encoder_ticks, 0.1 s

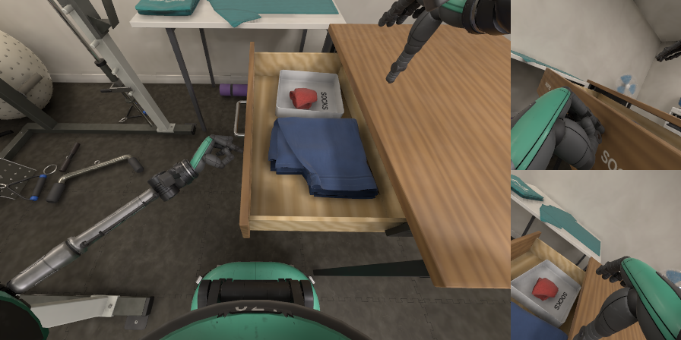R joints 77 78 -47 132 49 -68 56, 546 -250 1013, 42 0 -91, 91 1 42, 96, tips 15 -10 124, 21 104 125, 4 104 125, -12 105 122, -27 100 105. L joints 18 46 -39 103 -2 23 98, 483 46 775, 9 -97 -23, -88 3 -47, 0, tips 21 -44 81, 18 -46 124, 6 -44 74, -10 -40 66, -22 -39 60. Torso joints 160. Base. Head 0 46. Camera 177 2 1183, 51 0 -86, 0 -100 0
2927,2935,1515,3553,2602,1276,2680,96,15,-10,124,21,104,125,4,104,125,-12,105,122,-27,100,105,2256,2567,1602,3222,2024,2314,3166,0,21,-44,81,18,-46,124,6,-44,74,-10,-40,66,-22,-39,60,160,0,0,2048,2049,2570

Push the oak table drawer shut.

2926,2939,1515,3552,2604,1280,2679,96,15,-10,124,21,105,125,4,105,125,-12,105,121,-28,103,103,2274,2520,1572,3224,2008,2272,3150,0,21,-44,81,17,-50,125,6,-43,75,-10,-40,67,-22,-38,60,160,0,0,2048,2049,2569
